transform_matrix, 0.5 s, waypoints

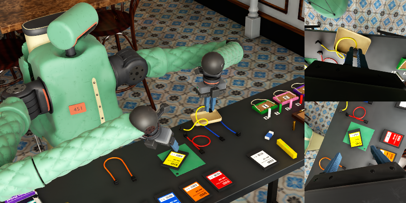R 592 98 139, -29 44 -85, 83 55 0, 90. L 410 427 57, -4 -5 -100, 18 98 -5, 13. Camera 1669 -486 1118, -74 39 -55, 50 86 -7
right matrix: -0.473 0.832 -0.290 0.592 0.705 0.554 0.442 0.098 0.528 0.005 -0.849 0.139; gripper: 0.090
left matrix: -0.983 0.178 -0.042 0.410 0.180 0.983 -0.047 0.427 0.033 -0.053 -0.998 0.057; gripper: 0.013

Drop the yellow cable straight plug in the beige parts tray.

right matrix: -0.473 0.832 -0.290 0.592 0.706 0.555 0.441 0.098 0.528 0.004 -0.849 0.139
left matrix: -0.993 0.106 -0.046 0.410 0.108 0.993 -0.047 0.427 0.041 -0.052 -0.998 0.027; gripper: 0.000
